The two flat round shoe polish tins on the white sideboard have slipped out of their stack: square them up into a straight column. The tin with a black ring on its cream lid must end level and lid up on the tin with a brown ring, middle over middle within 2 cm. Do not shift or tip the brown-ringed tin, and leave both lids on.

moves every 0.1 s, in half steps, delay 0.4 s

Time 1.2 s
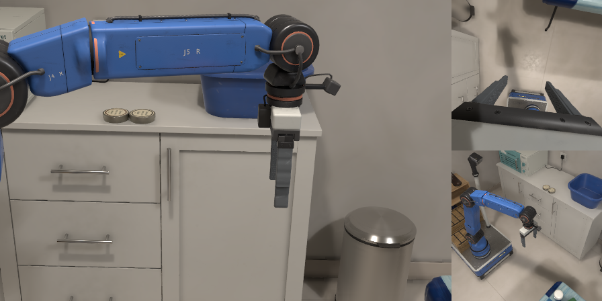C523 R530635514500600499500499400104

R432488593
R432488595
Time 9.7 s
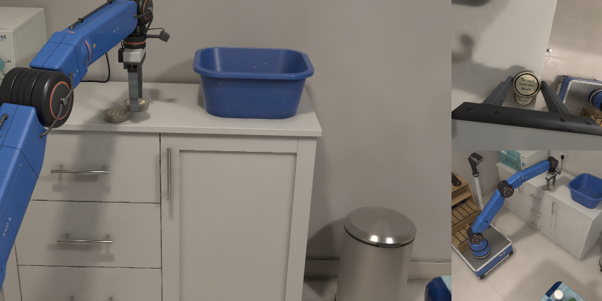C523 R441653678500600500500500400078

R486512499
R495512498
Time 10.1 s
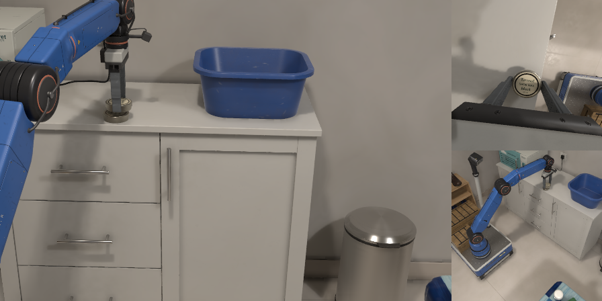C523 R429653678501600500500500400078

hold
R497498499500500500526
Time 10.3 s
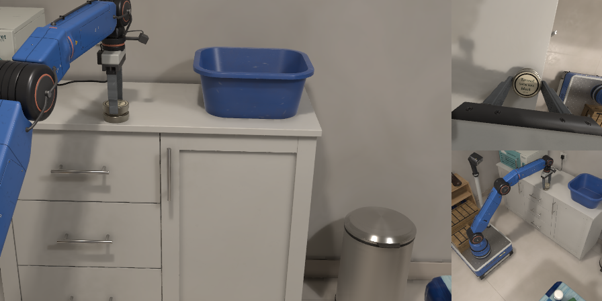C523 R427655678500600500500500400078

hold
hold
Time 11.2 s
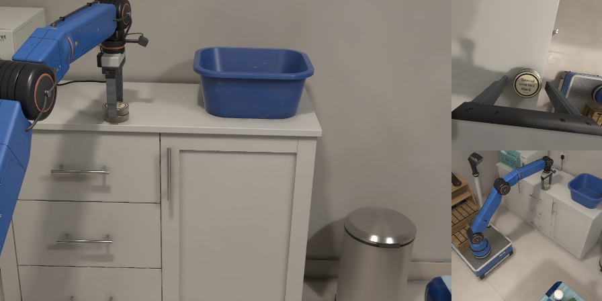C523 R427657679500600500500500400104

R502418474
R505414459
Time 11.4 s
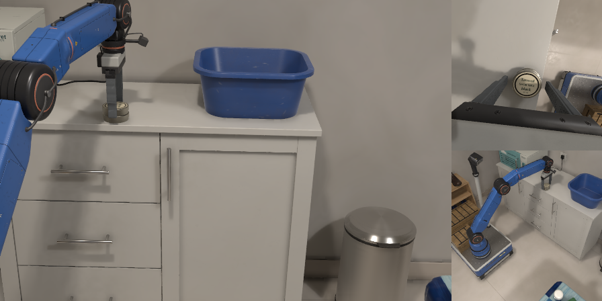C523 R427656678500600500500500400104

R509416443
R510424429
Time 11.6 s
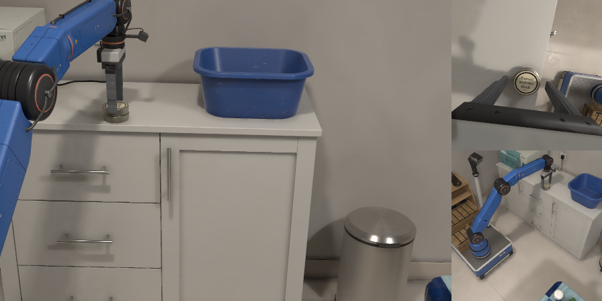C523 R427652678500600500500500400104

R510440429
R508456442
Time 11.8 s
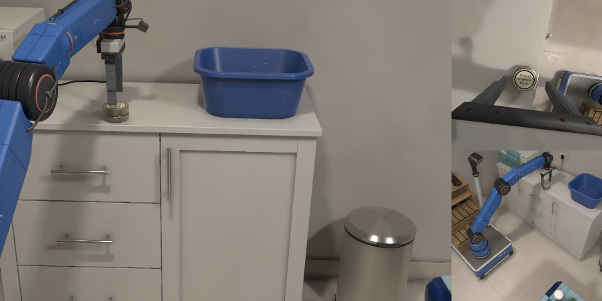C523 R428644676500600500500500400104

R505472463
R501484481
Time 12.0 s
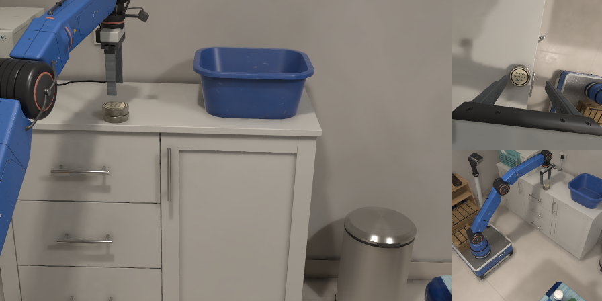C523 R429636671500600500500500400104

R499494494
hold
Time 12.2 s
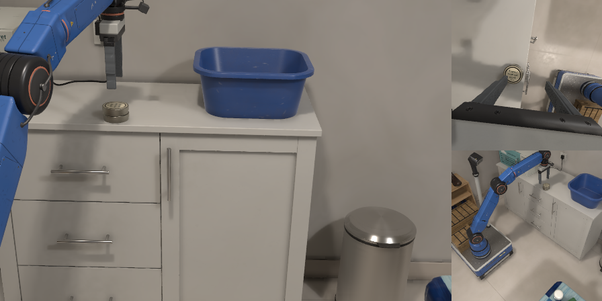C523 R430630664500600500500500400104

hold
hold
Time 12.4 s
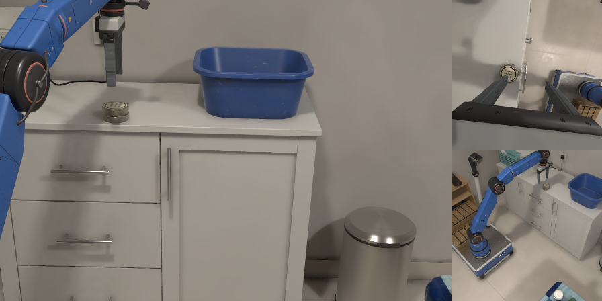C523 R431627660500600500500500400104

hold
hold
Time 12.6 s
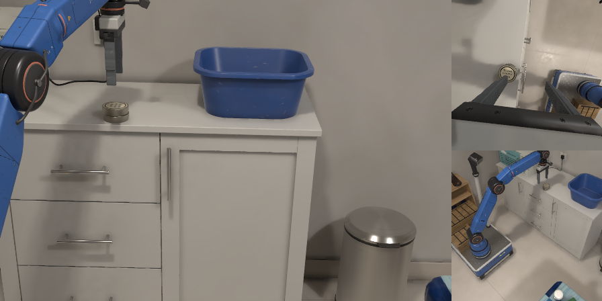C523 R431626659500600500500500400104

hold
hold
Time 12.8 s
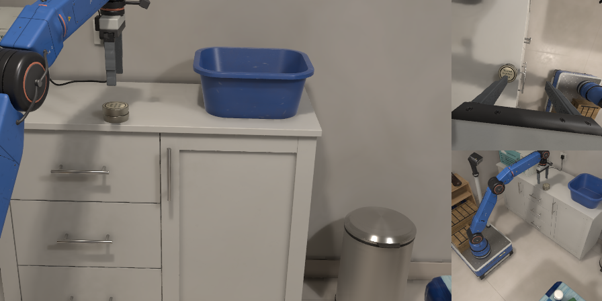C523 R431626659500600500500500400104

hold
hold
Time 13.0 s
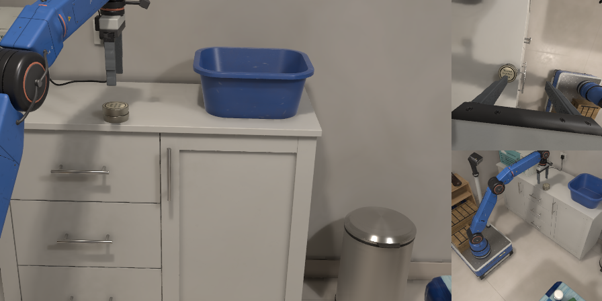C523 R431626659500600500500500400104

hold
hold
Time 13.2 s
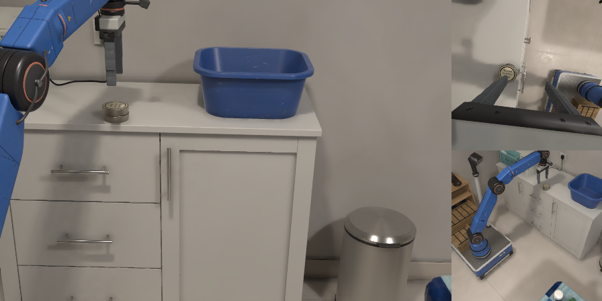C523 R431627659500600500500500400104

hold
hold
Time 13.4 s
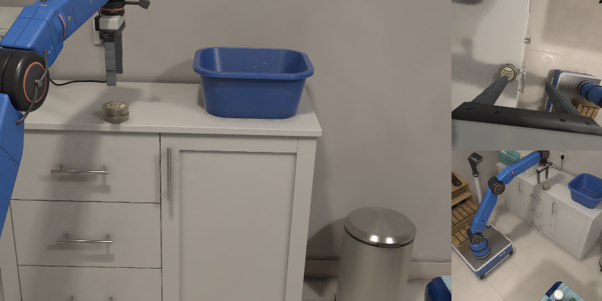C523 R431627659500600500500500400104

done
